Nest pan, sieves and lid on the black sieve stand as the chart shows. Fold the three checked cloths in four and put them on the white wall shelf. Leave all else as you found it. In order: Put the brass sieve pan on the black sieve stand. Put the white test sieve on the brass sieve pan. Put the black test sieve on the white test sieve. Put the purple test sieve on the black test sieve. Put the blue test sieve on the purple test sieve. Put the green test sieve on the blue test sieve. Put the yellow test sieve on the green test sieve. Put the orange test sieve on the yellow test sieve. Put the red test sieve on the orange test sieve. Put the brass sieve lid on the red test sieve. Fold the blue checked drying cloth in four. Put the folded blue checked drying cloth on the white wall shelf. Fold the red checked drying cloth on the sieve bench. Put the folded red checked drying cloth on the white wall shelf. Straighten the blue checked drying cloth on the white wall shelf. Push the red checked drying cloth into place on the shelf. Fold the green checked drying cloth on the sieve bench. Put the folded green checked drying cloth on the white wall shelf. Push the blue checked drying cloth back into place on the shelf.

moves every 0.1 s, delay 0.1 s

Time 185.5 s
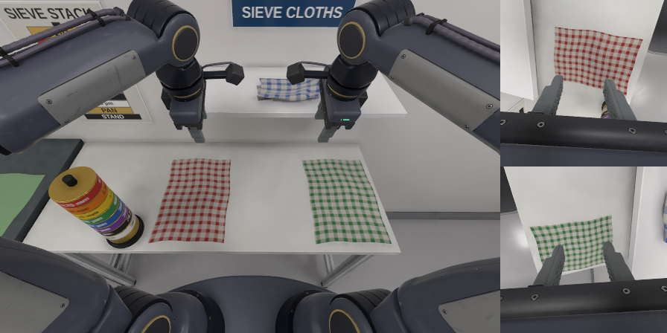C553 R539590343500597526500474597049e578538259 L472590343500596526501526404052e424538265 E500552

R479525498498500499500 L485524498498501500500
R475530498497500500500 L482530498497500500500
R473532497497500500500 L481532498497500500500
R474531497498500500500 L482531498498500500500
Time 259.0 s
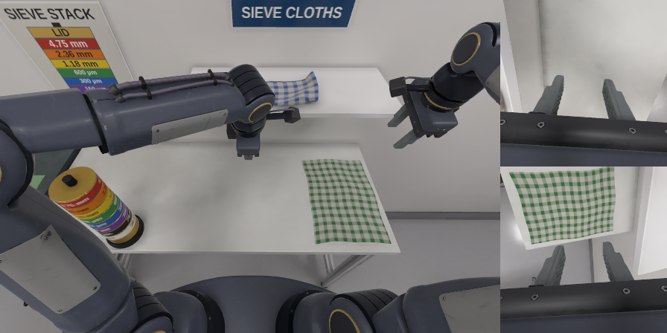C553 R586598345500597526500474597048e578538252 L498610347500593538500538407050e438538278 E500552

hold
hold
hold
hold
B500497500
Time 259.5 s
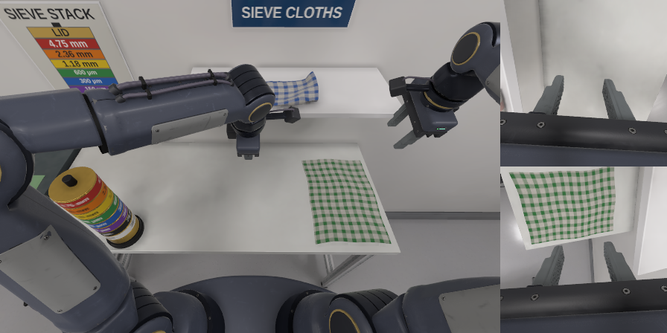C553 R586598345500597526500474597051e578538252 L498610348500593538500538407050e438538278 E500552

B500489500
B499477500
B498465500
B498454500
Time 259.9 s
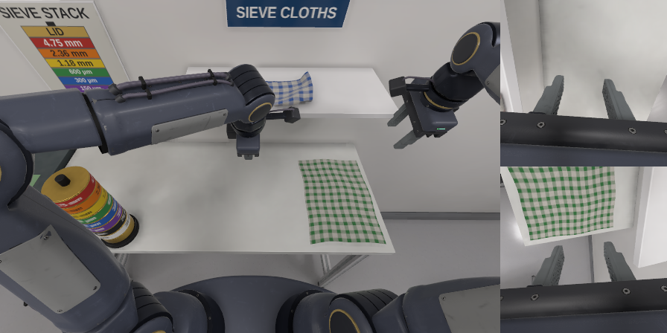C553 R586598345500597526500474597051e580538252 L499610347500593538500538407050e440538278 E500552

B498447500
B498441500
B498437500
B498435500
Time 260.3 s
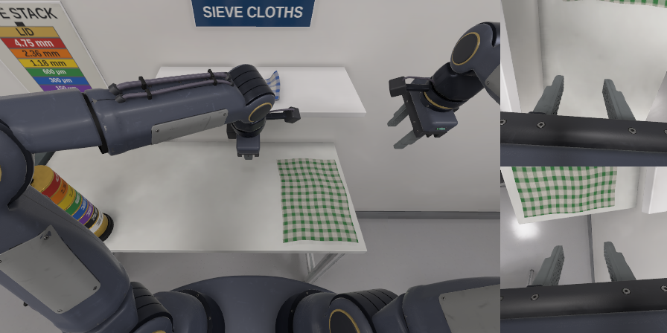C553 R586598345500597526500474597051e579538252 L498610348500593538500538407050e439538278 E500552

B498437500
B498443500
B498449500
B498457500
